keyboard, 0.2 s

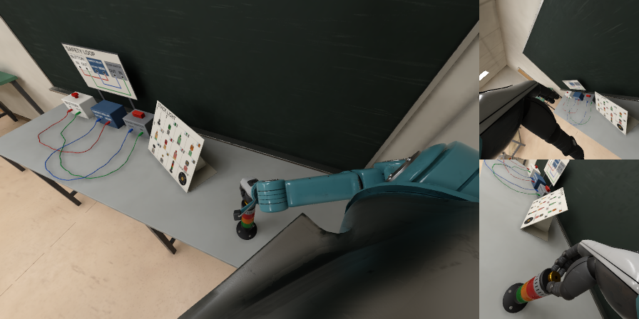R 29 581 327, -1 100 0, -29 0 96, 19, tips 15 27 124, 24 61 125, 6 61 125. L -149 -152 222, -12 98 17, 60 21 -77, 96, tips 15 12 123, 21 -106 124, 4 -106 125. Base. Camera 827, 0 75 66, 100 0 0

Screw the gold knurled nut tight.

R> d1 w1 e23 x15 thumb 0 2 0
